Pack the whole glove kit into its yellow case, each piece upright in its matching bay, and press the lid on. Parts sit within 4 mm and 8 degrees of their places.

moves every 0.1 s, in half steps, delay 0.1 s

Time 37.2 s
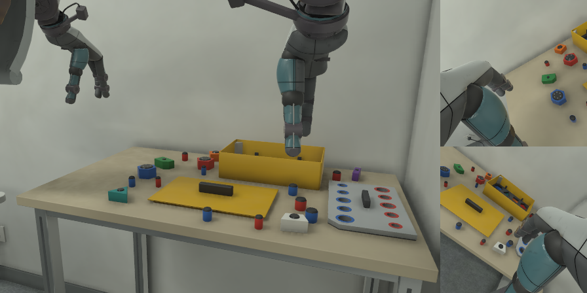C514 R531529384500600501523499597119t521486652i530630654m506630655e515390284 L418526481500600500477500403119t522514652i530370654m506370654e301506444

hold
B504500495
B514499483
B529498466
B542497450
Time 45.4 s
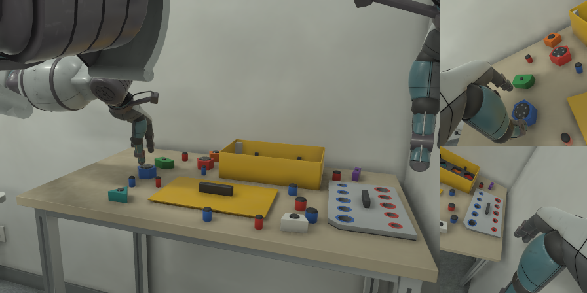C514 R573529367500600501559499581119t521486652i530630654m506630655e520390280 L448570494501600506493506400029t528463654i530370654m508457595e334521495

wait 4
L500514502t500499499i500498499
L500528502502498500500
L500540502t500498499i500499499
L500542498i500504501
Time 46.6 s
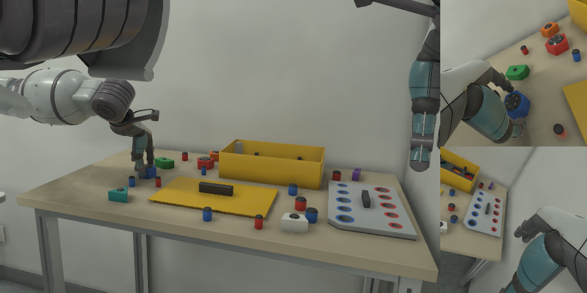C514 R573529367500600501559499581119t521486652i530630654m506630655e520390280 L447581494501600507494507400025t528461652i530375655m508457595e334526493

Lt501500500
hold
Lt500507501i500497499
Lt501495500i500498499
Lt501493499
Lt501492499i500501500
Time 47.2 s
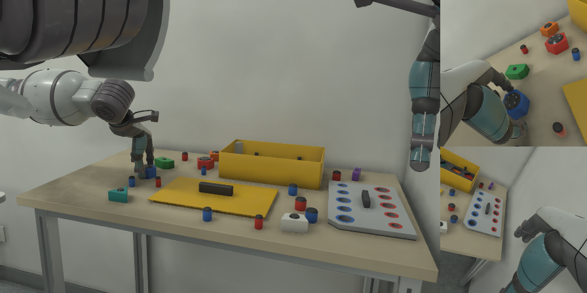C514 R573529367500600501559499581119t521486652i530630654m506630655e520390280 L447581493501600507494507400028t529463653i530374654m508457595e333526493

Lt501492499i500502501
Lt501493499i500503501
Lt501492498i500501500
Lt501492498i500499499
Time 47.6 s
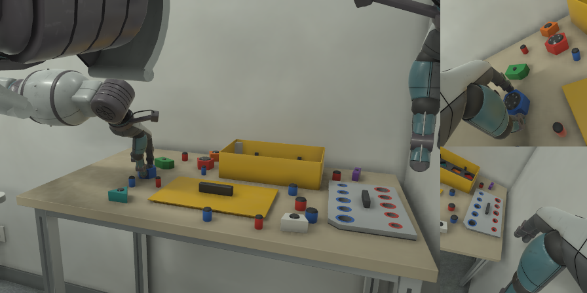C514 R573529367500600501559499581119t521486652i530630654m506630655e520390280 L447581493501600507494507400017t530453652i530375655m508457595e333526493

Li500500499
Lt500496499i500502500
Lt499496499i500505501
Lt499495498i500507501
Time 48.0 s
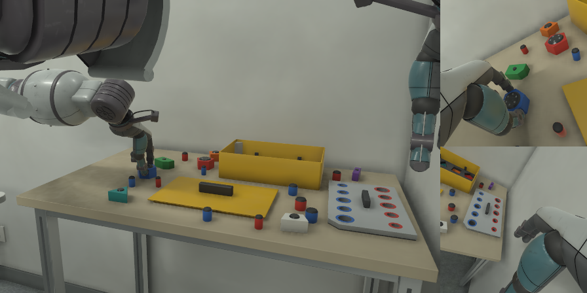C514 R573529367500600501559499581119t521486652i530630654m506630655e520390280 L447581493501600507494507400009t531445650i530376654m508457595e333526493

Lt499493498
Lt500492497
L500490500
L504480500
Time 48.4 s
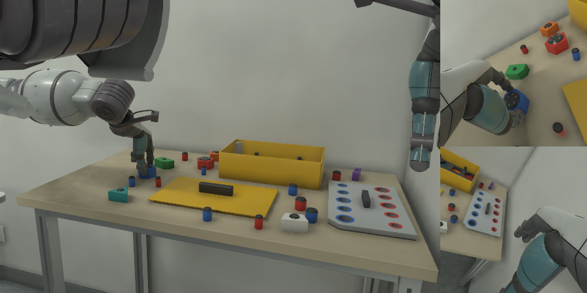C514 R573529367500600501559499581119t521486652i530630654m506630655e520390280 L447581493501600507494507400007t530444650i530377654m508457595e333526493

L514466505e515486513
L525458508500502500500
L547452518502504500500
L566452525504506500500
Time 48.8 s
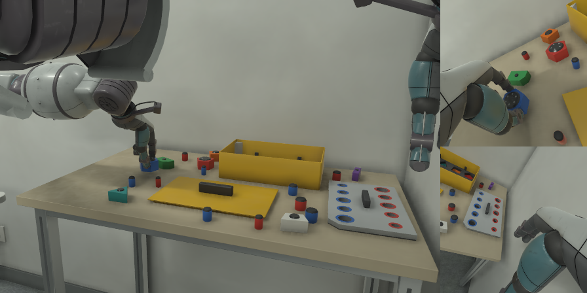C514 R573529367500600501559499581119t521486652i530630654m506630655e520390280 L449576494501600507494507400006t530443650i530377654m508457595e336524495

L584452530504506500500
L592454533504506500500e586496528
L596458535504508498500e588492525
L598462535506508498500e587492523
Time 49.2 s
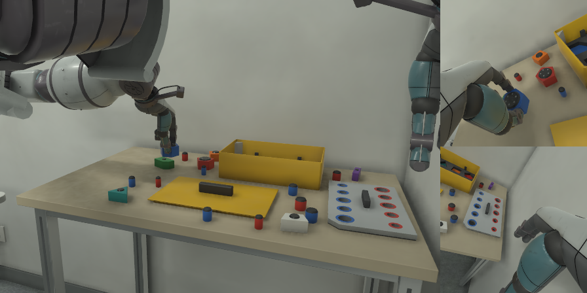C514 R573529367500600501559499581119t521486652i530630654m506630655e520390280 L466565500501600509489509401006t530443650i530377654m508457595e352524501

L598470535506508498500e587494519
L600472536506508498500e585492514
L599476538504508496500e581492510
L601480538504508496500e580492506
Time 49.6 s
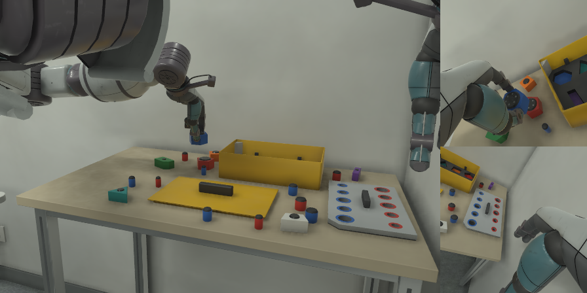C514 R573529367500600501559499581119t521486652i530630654m506630655e520390280 L487558508502599512484512402006t530443650i530377654m508457595e370523505

L600488536506508496500e578492504
L598492535506508496500
L584504530506506498500
L568512527504506498500
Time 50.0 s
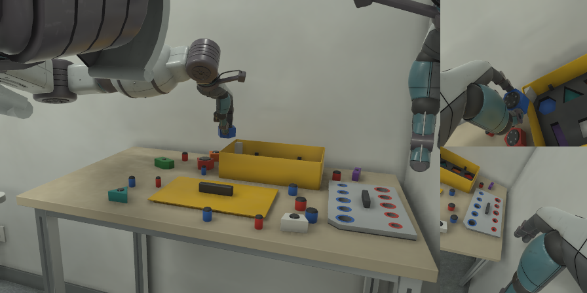C514 R573529367500600501559499581119t521486652i530630654m506630655e520390280 L508555516504599514478515403006t530443650i530377654m508457595e387521506

L545522517
L521524510502502496500
L506518502
L500508502
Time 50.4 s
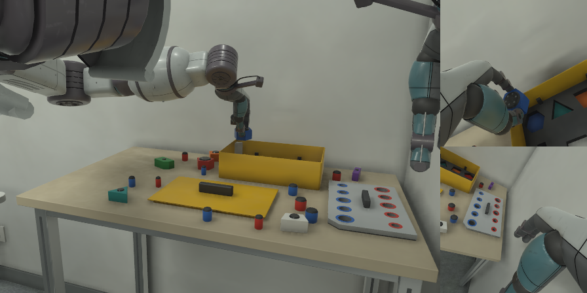C514 R573529367500600501559499581119t521486652i530630654m506630655e520390280 L518558520504599516476516404006t530443650i530377654m508457595e396523505

hold
hold
L500512498e498500500
L500528496e500506498
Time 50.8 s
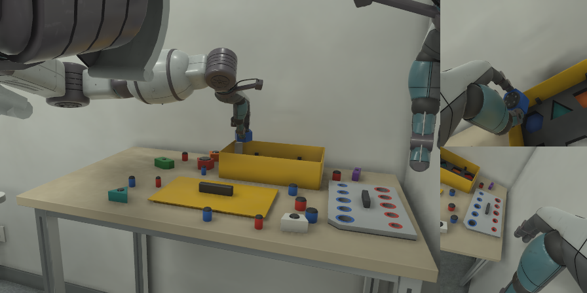C514 R573529367500600501559499581119t521486652i530630654m506630655e520390280 L518559520505599516476517404006t530443650i530377654m508457595e395523504

L500548496500498500500e498520494
L500560498e499528490
L500558500e497526492
L500548500e496520494
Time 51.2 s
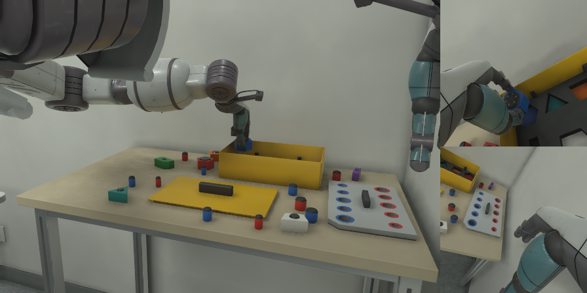C514 R573529367500600501559499581119t521486652i530630654m506630655e520390280 L519566519505599516477517404006t530443650i530377654m508457595e395527503

L500536498
L500526500
L500522500
L500520500
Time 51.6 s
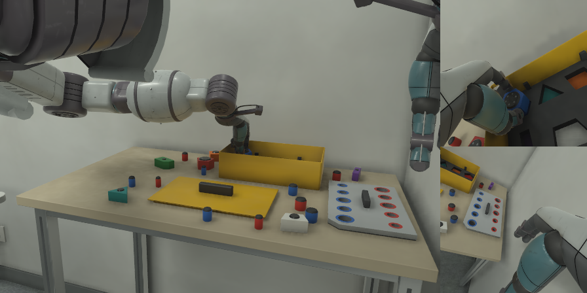C514 R573529367500600501559499581119t521486652i530630654m506630655e520390280 L519575519505599516477517404006t530443650i530377654m508457595e395530502

L500512500
hold
hold
hold
